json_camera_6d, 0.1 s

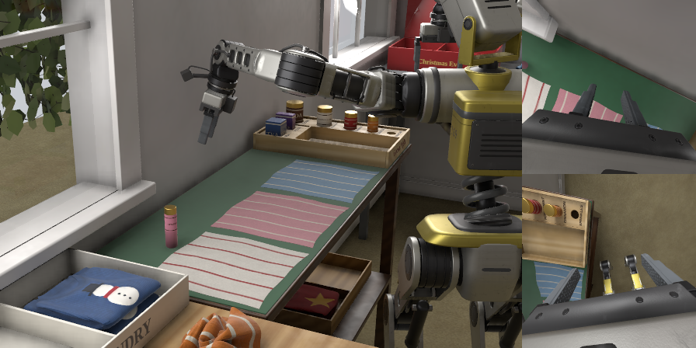R 501 -301 2034, -1 94 34, 100 2 -2, 110. L -133 -94 1743, -29 88 38, 20 -33 92, 46. Base. Camera 678, 1 -94 -34
{"right": {"position": [0.501, -0.301, 2.034], "rotation": [0.021, -0.340, 0.940, 1.000, 0.015, -0.016], "gripper": 0.110}, "left": {"position": [-0.133, -0.094, 1.743], "rotation": [-0.934, -0.348, 0.082, 0.205, -0.334, 0.920], "gripper": 0.046}, "base": [0.000, 0.000, 0.000]}

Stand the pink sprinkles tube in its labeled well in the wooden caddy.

{"right": {"position": [0.501, -0.301, 2.034], "rotation": [0.021, -0.341, 0.940, 1.000, 0.015, -0.017], "gripper": 0.110}, "left": {"position": [-0.144, -0.074, 1.695], "rotation": [-0.953, -0.302, 0.031, 0.136, -0.334, 0.933], "gripper": 0.049}, "base": [0.000, 0.000, 0.000]}
